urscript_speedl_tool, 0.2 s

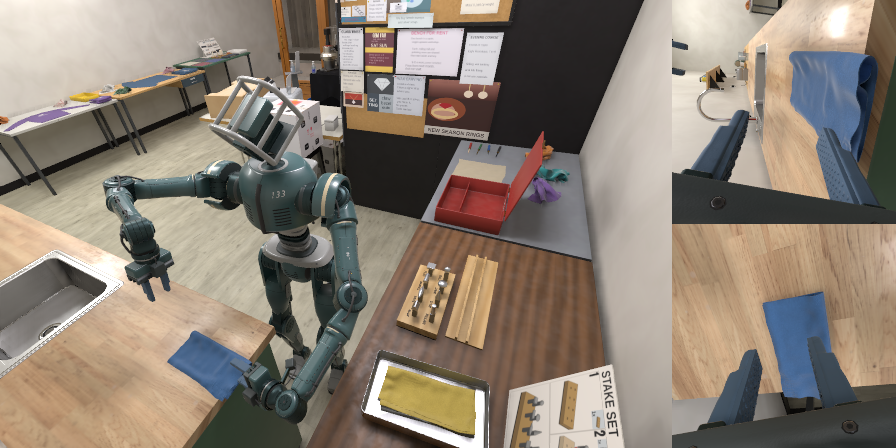R -572 701 634, -8 99 -15, 46 17 87, 40. L -327 849 461, -80 22 56, 11 97 -23, 58. Base. Camera 1005, -4 61 79, 100 7 0

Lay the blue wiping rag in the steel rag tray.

speedl(in_tool([0.000, 0.000, 0.000, 0.00, 0.00, 0.00]), a=5) # right
rq_move(162) # right
speedl(in_tool([0.016, 0.000, -0.005, 0.26, -0.25, -0.28]), a=5) # left
rq_move(120) # left
set_base([0.000, 0.000, 0.00])
